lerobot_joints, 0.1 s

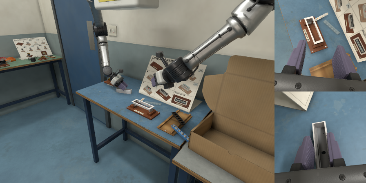R joints -38 31 -41 79 84 -39 45, -115 -150 47, -28 73 -62, 93 36 -1, 26. L joints 1 75 -74 118 109 -40 61, 71 268 253, -41 -71 -57, -87 50 0, 50. Torso joints 665. Base. Camera 668 634 526, -69 -58 -42, -64 77 -1
{"right_j1.pos": -37.5, "right_j2.pos": 30.5, "right_j3.pos": -40.7, "right_j4.pos": 79.4, "right_j5.pos": 84.2, "right_j6.pos": -39.4, "right_j7.pos": 44.7, "right_grip.pos": 27, "left_j1.pos": 1.1, "left_j2.pos": 75.0, "left_j3.pos": -73.6, "left_j4.pos": 118.1, "left_j5.pos": 108.9, "left_j6.pos": -39.9, "left_j7.pos": 61.2, "left_grip.pos": 53, "t1.pos": 664.7, "forward.pos": 0.0, "left.pos": 0.0, "turn_left.pos": 0.0}

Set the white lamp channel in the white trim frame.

{"right_j1.pos": -39.1, "right_j2.pos": 32.6, "right_j3.pos": -40.8, "right_j4.pos": 83.8, "right_j5.pos": 82.3, "right_j6.pos": -38.8, "right_j7.pos": 48.1, "right_grip.pos": 21, "left_j1.pos": 1.1, "left_j2.pos": 74.8, "left_j3.pos": -73.6, "left_j4.pos": 118.1, "left_j5.pos": 108.8, "left_j6.pos": -39.9, "left_j7.pos": 61.3, "left_grip.pos": 53, "t1.pos": 664.8, "forward.pos": 0.0, "left.pos": 0.0, "turn_left.pos": 0.0}
